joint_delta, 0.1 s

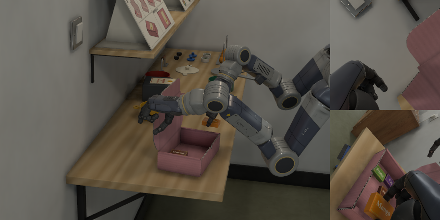R joints -5 46 -36 87 42 -84 -44, 484 102 107, 31 0 -95, -1 100 -1, 18, tips 15 24 124, 15 70 125, 7 45 63, -10 43 56, -22 42 51. L joints 17 34 17 98 25 -73 -30, 597 373 175, 50 0 -87, -87 0 -50, 23, tips 15 -20 124, 15 -73 126, 7 -43 74, -10 -40 66, -21 -39 59. Torso joints 510. Base. Camera 37 1744 799, 33 -87 -36, -93 -36 2

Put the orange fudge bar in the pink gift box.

R414539492403475569535485t501517496i502483496m500500500r500500500l501499500 L500500500500501500500501t500500500i500500500m500500500r500500501l500500500 B500500500
